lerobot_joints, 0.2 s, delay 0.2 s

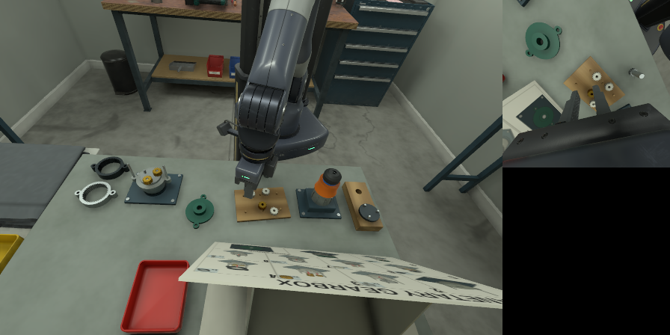R joints 38 22 103 -1 55 94, 349 -224 81, -1 0 -100, -75 66 0, 27. Torso joints 482. Base. Camera 639 -370 522, -60 29 -75, 36 93 7
{"j1.pos": 37.5, "j2.pos": 22.4, "j3.pos": 103.3, "j4.pos": -0.6, "j5.pos": 54.6, "j6.pos": 93.8, "grip.pos": 25, "t1.pos": 482.1, "forward.pos": 0.0, "left.pos": 0.0, "turn_left.pos": 0.0}

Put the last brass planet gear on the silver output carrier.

{"j1.pos": 32.4, "j2.pos": 25.3, "j3.pos": 105.2, "j4.pos": -0.1, "j5.pos": 49.5, "j6.pos": 100.7, "grip.pos": 25, "t1.pos": 482.1, "forward.pos": 0.0, "left.pos": 0.1, "turn_left.pos": 0.0}
